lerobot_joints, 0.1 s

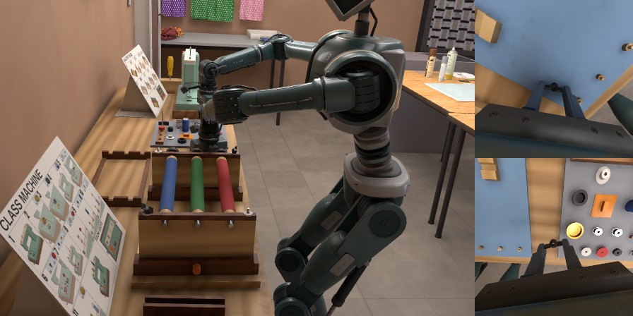R joints 87 56 -102 88 -91 75 7, 498 -333 104, 1 1 -100, 44 -90 0, 33. L joints 79 2 -107 74 -97 70 15, 444 -52 24, 1 -1 -100, -87 -50 0, 36. Torso joints 386. Base. Camera 239 1362 651, 7 -93 -37, -99 -10 5
{"right_j1.pos": 87.0, "right_j2.pos": 56.0, "right_j3.pos": -101.9, "right_j4.pos": 88.3, "right_j5.pos": -91.4, "right_j6.pos": 74.7, "right_j7.pos": 6.5, "right_grip.pos": 30, "left_j1.pos": 78.7, "left_j2.pos": 1.6, "left_j3.pos": -107.1, "left_j4.pos": 74.2, "left_j5.pos": -96.8, "left_j6.pos": 69.6, "left_j7.pos": 15.2, "left_grip.pos": 33, "t1.pos": 386.2, "forward.pos": 0.0, "left.pos": 0.0, "turn_left.pos": 0.0}

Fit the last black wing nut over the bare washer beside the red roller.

{"right_j1.pos": 87.0, "right_j2.pos": 56.0, "right_j3.pos": -101.9, "right_j4.pos": 88.3, "right_j5.pos": -91.4, "right_j6.pos": 74.7, "right_j7.pos": 6.5, "right_grip.pos": 0, "left_j1.pos": 78.7, "left_j2.pos": 1.6, "left_j3.pos": -107.1, "left_j4.pos": 74.3, "left_j5.pos": -96.8, "left_j6.pos": 69.6, "left_j7.pos": 15.2, "left_grip.pos": 0, "t1.pos": 386.2, "forward.pos": 0.0, "left.pos": -0.2, "turn_left.pos": 0.0}
